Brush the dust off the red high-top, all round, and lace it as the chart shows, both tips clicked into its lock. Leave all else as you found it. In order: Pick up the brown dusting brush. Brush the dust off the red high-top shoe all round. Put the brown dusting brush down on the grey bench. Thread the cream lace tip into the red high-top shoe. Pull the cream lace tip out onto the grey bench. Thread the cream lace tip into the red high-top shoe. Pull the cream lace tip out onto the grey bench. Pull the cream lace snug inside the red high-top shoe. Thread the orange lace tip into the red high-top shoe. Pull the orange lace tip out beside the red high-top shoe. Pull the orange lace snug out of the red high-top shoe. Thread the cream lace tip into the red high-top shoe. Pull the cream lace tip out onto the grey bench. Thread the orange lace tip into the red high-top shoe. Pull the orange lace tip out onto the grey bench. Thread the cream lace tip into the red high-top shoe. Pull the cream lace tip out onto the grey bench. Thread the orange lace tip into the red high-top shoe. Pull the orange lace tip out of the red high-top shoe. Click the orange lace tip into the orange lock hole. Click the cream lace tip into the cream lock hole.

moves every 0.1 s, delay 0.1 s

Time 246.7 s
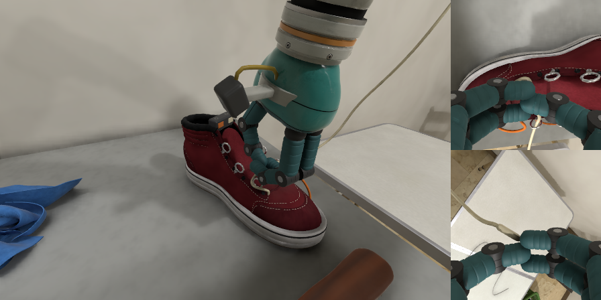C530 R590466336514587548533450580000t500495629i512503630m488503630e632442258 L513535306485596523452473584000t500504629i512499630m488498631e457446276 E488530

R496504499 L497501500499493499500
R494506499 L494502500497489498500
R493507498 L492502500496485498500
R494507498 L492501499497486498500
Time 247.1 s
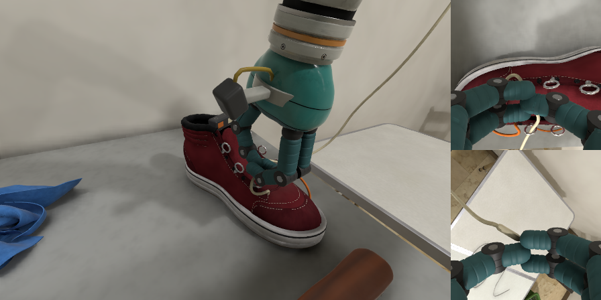C530 R588468335514587548533450580000t500495629i512503630m488503630e631442259 L511536306485597518441476577000t500504629i512499630m488498631e456447276 E488530

R496505499 L493501497498490499500
R498502499 L495502494499494500500
R499501500 L496502493
L497501494500500500500e498495499
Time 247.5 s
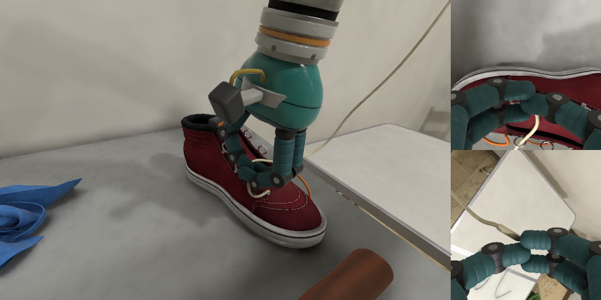C530 R587470335514587548533450580000t500495629i512503630m488503630e631442259 L509536304484598513431479569000t500504629i512499630m488498631e453448277 E488530

R500500500 L498500496
hold
hold
hold
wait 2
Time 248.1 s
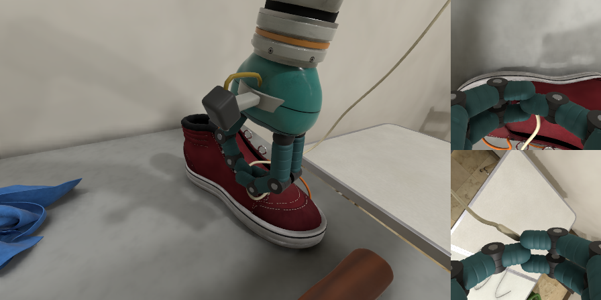C530 R587470335514587548533450580000t500495629i512503630m488503630e631442259 L508537303484598514431479570000t500504629i512499630m488498631e453447277 E488530

hold
L502500498
L505500496
L509500495
L513501494499500500500
L516501495
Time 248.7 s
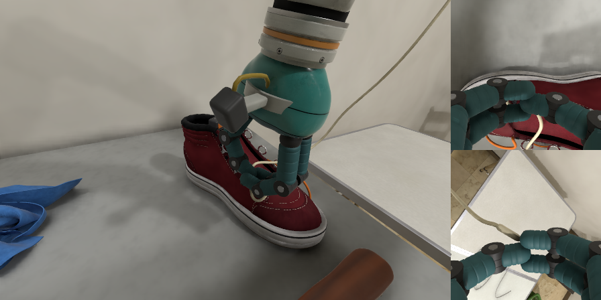C530 R587470335514587548533450580000t500495629i512503630m488503630e631442259 L510537301484598514431479570000t500504629i512499630m488498631e454447277 E488530

L518501496
L518501498
L517501499
L516502504
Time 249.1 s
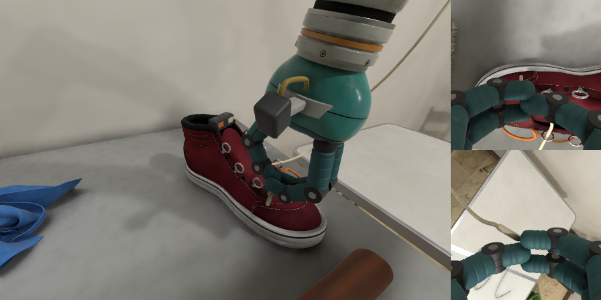C530 R587470335514587548533450580000t500495629i512503630m488503630e631442259 L517537299484598513431480570000t500504629i512499630m488498631e461449276 E488530

L515503508
L511503509
L507502507
hold
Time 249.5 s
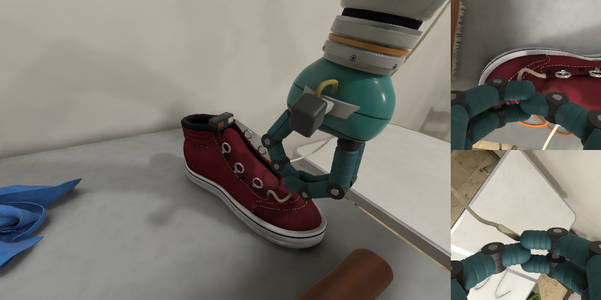C530 R587470335514587548533450580000t500495629i512503630m488503630e631442259 L523538302484598512431480570000t500504629i512499630m488498631e467452275 E488530

L501500501
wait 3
Lt500497497i500501499m500503497
Lt500507501i500491501m500492499
Lt500518501i500486501m500481500
